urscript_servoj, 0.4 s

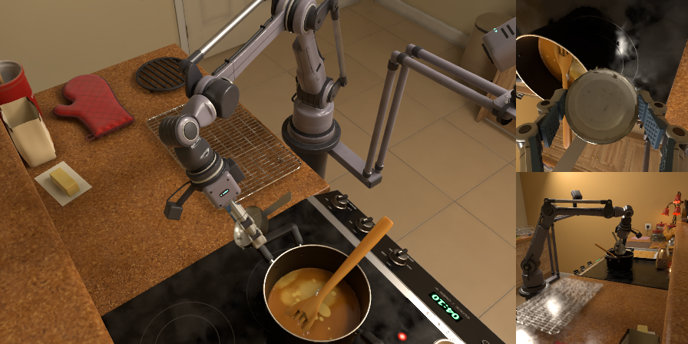R joints -24 27 93 26 96 30, 418 297 172, -28 36 -89, -14 -93 -33, 77. Camera 691 725 869, -39 -56 -73, -82 58 -1
servoj([-0.4140, 0.4682, 1.6230, 0.4566, 1.6803, 0.5284])
rq_move(70)

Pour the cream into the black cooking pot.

servoj([-0.3054, 0.3825, 1.6236, 0.2406, 1.5220, 0.2869])
rq_move(96)
